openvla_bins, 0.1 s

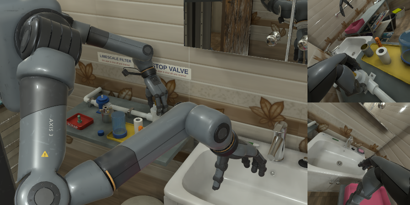R 200 180 913, 4 87 49, 82 -31 48, 96, tips 17 -13 122, 29 106 123, 6 107 125, -18 107 121. L 10 26 1516, 6 87 48, -58 -36 73, 38, tips 18 -19 124, 26 -74 125, 6 -74 124, -14 -43 56. Base. Camera 819, -5 -88 -48

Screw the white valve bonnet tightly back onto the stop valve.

128 128 128 128 128 128 255 128 128 128 128 128 128 128 128 128 128 128 128 128 128 128 128 128 128 62 128 135 130 128 124 129 128 125 129 128 128 128 128 128 128
